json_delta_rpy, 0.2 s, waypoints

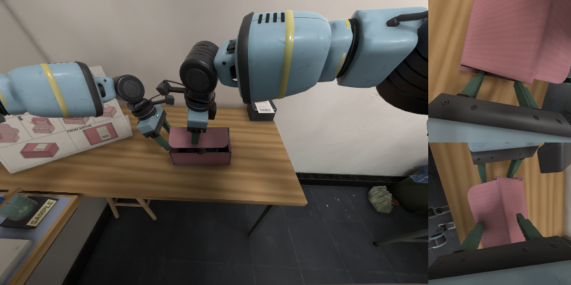R 556 53 167, 27 17 -95, 96 0 27, 72. L 593 159 87, 0 -35 -94, -100 0 0, 65. Base. Head -1 46. Camera 215 -1 458, 70 -1 -71, -1 -100 0

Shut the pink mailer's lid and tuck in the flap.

{"right": {"position": {"x": 2.4, "y": 0.2, "z": -1.5}, "rotation": {"roll": 0.1, "pitch": 0.2, "yaw": 0.0}}, "left": {"position": {"x": -0.1, "y": 1.3, "z": -10.6}, "rotation": {"roll": 0.7, "pitch": 0.2, "yaw": 0.1}, "grip": 0.60}, "base": {"forward": 0.9, "left": 0.1, "turn_left": 0.0}, "head": {"pan": -0.1, "tilt": 0.0}}
